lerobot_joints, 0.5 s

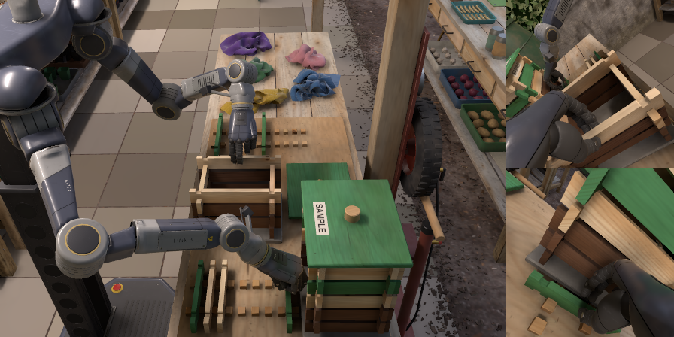R joints 54 64 -98 68 46 -37 32, 617 -306 71, 5 0 -100, 100 2 5, 15, tips 15 32 125, 23 62 125, 6 62 126, -10 40 66, -21 39 60. L joints 15 39 -31 83 58 -98 -58, 480 49 186, 0 -4 -100, -1 100 -4, 8, tips 15 -35 125, 24 -58 126, 7 -58 126, -10 -42 56, -22 -42 51. Torso joints 722. Base. Camera 597 -1029 1025, -5 77 -63, 100 4 -3
{"right_j1.pos": 53.6, "right_j2.pos": 63.5, "right_j3.pos": -98.2, "right_j4.pos": 68.5, "right_j5.pos": 46.5, "right_j6.pos": -37.0, "right_j7.pos": 31.8, "right_grip.pos": 15, "right_thumb_x.pos": 15.3, "right_thumb_y.pos": 31.8, "right_thumb_z.pos": 124.8, "right_index_x.pos": 23.4, "right_index_y.pos": 61.5, "right_index_z.pos": 125.4, "right_middle_x.pos": 6.2, "right_middle_y.pos": 61.7, "right_middle_z.pos": 125.7, "right_ring_x.pos": -9.8, "right_ring_y.pos": 40.0, "right_ring_z.pos": 65.9, "right_little_x.pos": -21.0, "right_little_y.pos": 38.8, "right_little_z.pos": 59.7, "left_j1.pos": 15.2, "left_j2.pos": 39.5, "left_j3.pos": -31.3, "left_j4.pos": 83.1, "left_j5.pos": 58.2, "left_j6.pos": -98.4, "left_j7.pos": -58.1, "left_grip.pos": 8, "left_thumb_x.pos": 15.3, "left_thumb_y.pos": -35.1, "left_thumb_z.pos": 124.7, "left_index_x.pos": 24.1, "left_index_y.pos": -57.7, "left_index_z.pos": 125.7, "left_middle_x.pos": 6.5, "left_middle_y.pos": -57.9, "left_middle_z.pos": 125.6, "left_ring_x.pos": -10.0, "left_ring_y.pos": -42.4, "left_ring_z.pos": 56.1, "left_little_x.pos": -21.8, "left_little_y.pos": -42.0, "left_little_z.pos": 51.2, "t1.pos": 722.1, "forward.pos": 0.0, "left.pos": 0.0, "turn_left.pos": 0.0}

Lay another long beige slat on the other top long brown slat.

{"right_j1.pos": 52.6, "right_j2.pos": 61.1, "right_j3.pos": -98.4, "right_j4.pos": 65.5, "right_j5.pos": 44.9, "right_j6.pos": -34.7, "right_j7.pos": 31.4, "right_grip.pos": 0, "right_thumb_x.pos": 15.3, "right_thumb_y.pos": 38.3, "right_thumb_z.pos": 124.8, "right_index_x.pos": 23.4, "right_index_y.pos": 56.1, "right_index_z.pos": 125.5, "right_middle_x.pos": 6.2, "right_middle_y.pos": 55.2, "right_middle_z.pos": 125.8, "right_ring_x.pos": -9.8, "right_ring_y.pos": 40.0, "right_ring_z.pos": 65.9, "right_little_x.pos": -21.0, "right_little_y.pos": 39.2, "right_little_z.pos": 59.0, "left_j1.pos": 15.0, "left_j2.pos": 40.7, "left_j3.pos": -30.7, "left_j4.pos": 83.8, "left_j5.pos": 58.9, "left_j6.pos": -99.7, "left_j7.pos": -56.5, "left_grip.pos": 19, "left_thumb_x.pos": 15.6, "left_thumb_y.pos": -28.8, "left_thumb_z.pos": 124.8, "left_index_x.pos": 24.1, "left_index_y.pos": -64.2, "left_index_z.pos": 125.9, "left_middle_x.pos": 6.6, "left_middle_y.pos": -64.3, "left_middle_z.pos": 125.9, "left_ring_x.pos": -10.5, "left_ring_y.pos": -41.9, "left_ring_z.pos": 56.6, "left_little_x.pos": -21.3, "left_little_y.pos": -41.6, "left_little_z.pos": 51.4, "t1.pos": 722.1, "forward.pos": 0.1, "left.pos": 0.1, "turn_left.pos": 0.0}
